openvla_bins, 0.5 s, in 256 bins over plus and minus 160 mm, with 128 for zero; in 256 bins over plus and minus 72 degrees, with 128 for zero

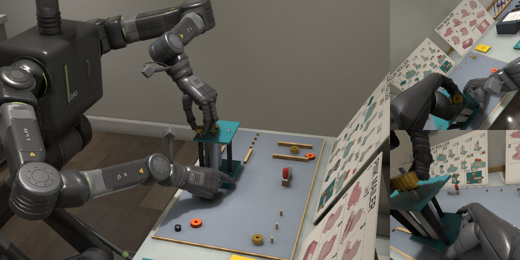R 51 138 1492, 28 24 93, 95 9 -30, 67, tips 15 -9 124, 16 101 125, 6 45 63, -10 42 56, -22 42 51. L 12 -8 1436, 6 89 44, -81 -22 54, 18, tips 15 -30 124, 24 -64 125, 7 -62 125, -10 -43 56, -22 -42 51. Base. Camera 821, -6 -89 -45

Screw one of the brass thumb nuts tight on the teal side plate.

128 128 128 128 128 128 138 128 128 128 128 128 128 128 128 128 128 128 128 128 128 128 128 133 130 127 128 128 7 128 128 128 128 128 128 128 128 128 128 128 128 128 128 128 128 128 128
